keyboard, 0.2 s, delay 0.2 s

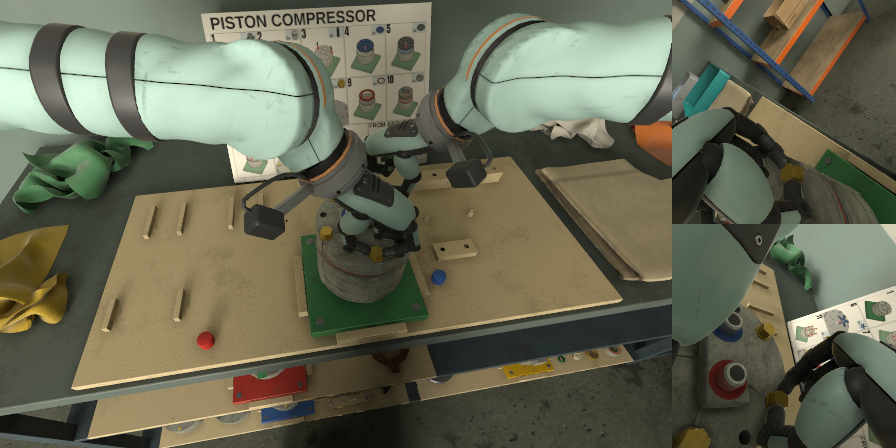R 62 298 297, 1 100 0, -84 1 54, 5, tips 14 25 90, 15 49 92, 6 37 55. L 49 299 197, 0 100 0, -100 0 8, 5, tips 14 -25 91, 16 -49 92, 5 -37 55. Base. Head -1 37. Camera 459, 0 78 63, 100 0 0

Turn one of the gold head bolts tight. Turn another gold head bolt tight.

R> q22 x3 thumb 1 7 -1 index 1 -6 -2 middle 0 0 6 L> a1 q22 x2 thumb 0 -7 0 index -1 2 0 middle 0 0 7
